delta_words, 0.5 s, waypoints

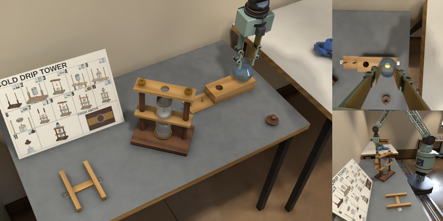R 358 1126 1313, 0 100 0, 92 0 39, 47. Base. Camera 1275, 2 74 67, 100 -3 0

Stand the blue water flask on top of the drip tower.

R left 26 up 86 near 23 close 9
